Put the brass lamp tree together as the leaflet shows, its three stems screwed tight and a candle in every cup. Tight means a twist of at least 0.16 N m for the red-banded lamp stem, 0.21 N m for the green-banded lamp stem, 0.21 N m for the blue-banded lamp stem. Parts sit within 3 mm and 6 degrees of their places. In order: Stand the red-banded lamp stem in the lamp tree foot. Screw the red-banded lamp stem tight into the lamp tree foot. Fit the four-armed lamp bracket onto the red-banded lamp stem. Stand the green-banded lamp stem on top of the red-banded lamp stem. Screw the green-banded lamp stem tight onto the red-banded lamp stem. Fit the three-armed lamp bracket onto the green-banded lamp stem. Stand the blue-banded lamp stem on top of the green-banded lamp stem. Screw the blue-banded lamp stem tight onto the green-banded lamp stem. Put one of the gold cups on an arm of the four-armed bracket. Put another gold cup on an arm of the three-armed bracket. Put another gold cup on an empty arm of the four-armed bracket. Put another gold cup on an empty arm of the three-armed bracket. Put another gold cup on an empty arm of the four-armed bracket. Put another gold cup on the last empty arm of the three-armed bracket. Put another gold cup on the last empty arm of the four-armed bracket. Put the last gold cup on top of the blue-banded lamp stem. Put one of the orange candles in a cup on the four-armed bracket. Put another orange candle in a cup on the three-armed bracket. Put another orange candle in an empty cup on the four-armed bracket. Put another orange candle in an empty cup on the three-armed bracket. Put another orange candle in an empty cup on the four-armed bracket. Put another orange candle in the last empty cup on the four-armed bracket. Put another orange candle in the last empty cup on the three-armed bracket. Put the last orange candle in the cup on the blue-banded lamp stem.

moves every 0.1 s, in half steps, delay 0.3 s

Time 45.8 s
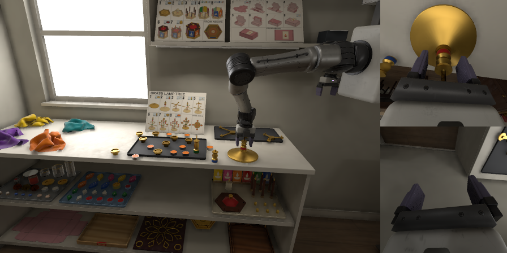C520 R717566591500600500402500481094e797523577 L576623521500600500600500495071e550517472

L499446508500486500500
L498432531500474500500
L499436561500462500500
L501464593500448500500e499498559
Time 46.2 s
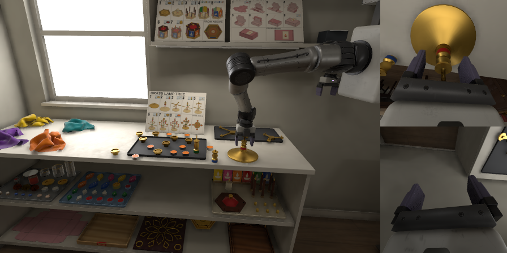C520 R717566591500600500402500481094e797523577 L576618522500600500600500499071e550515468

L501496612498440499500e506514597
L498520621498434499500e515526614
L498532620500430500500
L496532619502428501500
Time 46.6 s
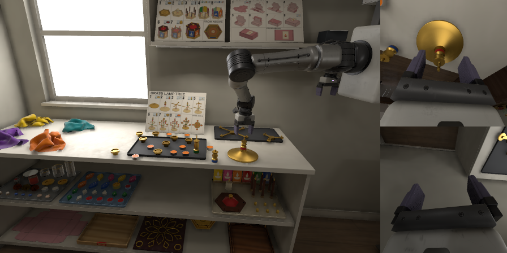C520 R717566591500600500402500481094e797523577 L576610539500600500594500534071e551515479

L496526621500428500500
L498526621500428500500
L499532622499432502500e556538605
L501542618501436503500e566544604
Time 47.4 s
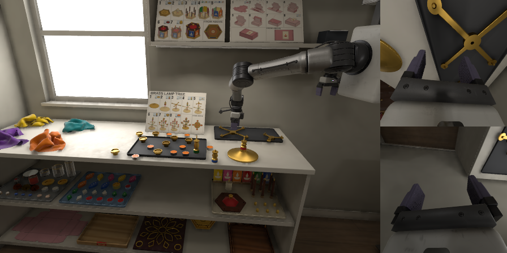C520 R717566591500600500402500481094e797523577 L575624590500600500521500598071e571532523

hold
L494502498
hold
L500504500
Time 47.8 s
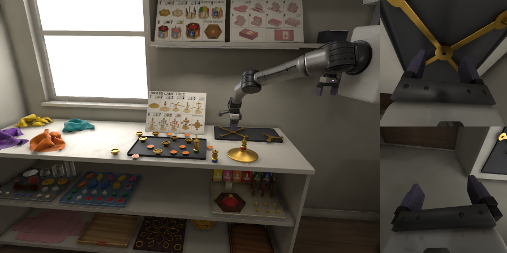C520 R717566591500600500402500481094e797523577 L576629600500600500507500600071e580538531

L500514500500500500500
L500526500
L502532501
L502532501
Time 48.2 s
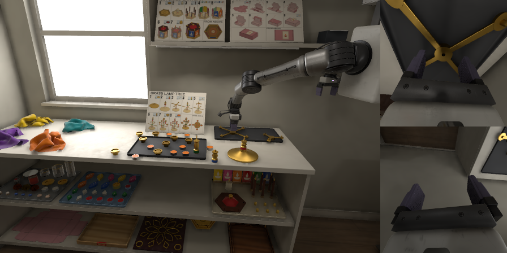C520 R717566591500600500402500481094e797523577 L576629600500600500508500600071e581539531

L500526500
L501518498
L500508500
hold
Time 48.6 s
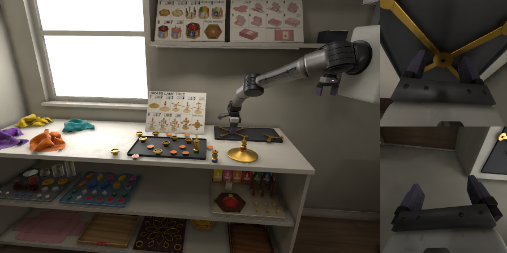C520 R717566591500600500402500481094e797523577 L576636600500600500508500600071e585544533

hold
hold
L500500500500498500473
hold
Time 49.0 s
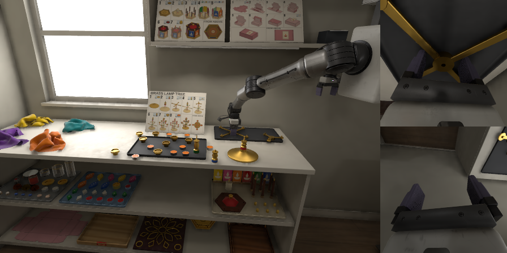C520 R717566591500600500402500481094e797523577 L576637600500600500507500600071e586545533

hold
hold
hold
L498500499
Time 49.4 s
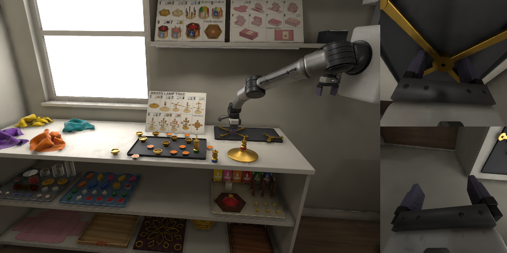C520 R717566591500600500402500481094e797523577 L576637600500600500507500600061e586545533

L498498499
L500482494500498500500
L501462484500492500500e456460481
L499444460500476500500e429438460
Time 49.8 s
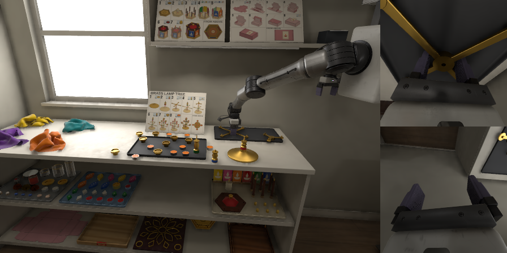C520 R717566591500600500402500481094e797523577 L576637600500600500507500600056e586545533

L501434433500462500500
L503428415499448497500
L505426409499436497500
L504424413499430497500
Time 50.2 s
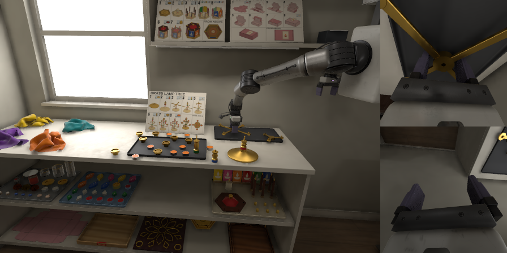C520 R717566591500600500402500481094e797523577 L577626589499600500486499599056e573534525

L502426418498430499500
L499432420498430499500e458454423
L497438419500430500500
L494452411500430500500
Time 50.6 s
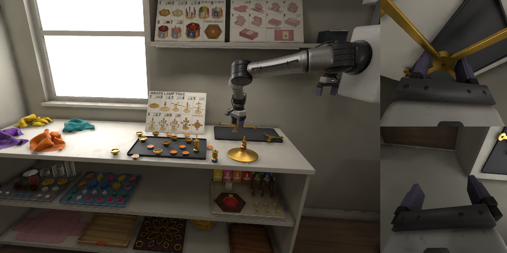C520 R717566591500600500402500481094e797523577 L577612573500600500445500583056e559522506

L492464405501430498500
L494480397501430498500
L496492393498430499500
L497508387498434499500
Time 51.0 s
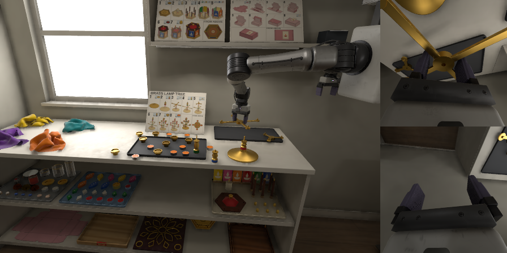C520 R717566591500600500402500481094e797523577 L576602552500600501408499539056e552515487

L499516388500438500500
L501520401500450500500
L503518427498466499500
L503510461498482499500
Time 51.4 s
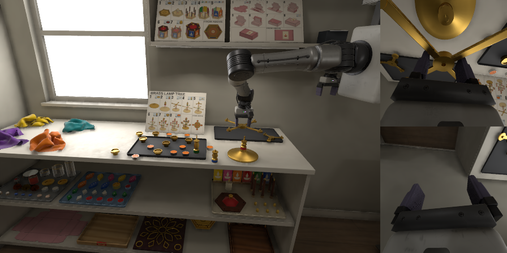C520 R717566591500600500402500481094e797523577 L575604531500600500400500497056e550512467

L501502485
hold
hold
L499504502
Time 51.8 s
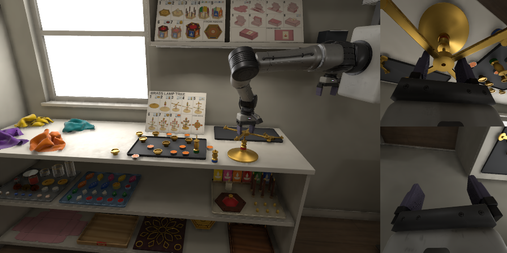C520 R717566591500600500402500481094e797523577 L576606520500600500402500481056e550511460

L499510502
L497512501
L498510499
L500514500
L500516500
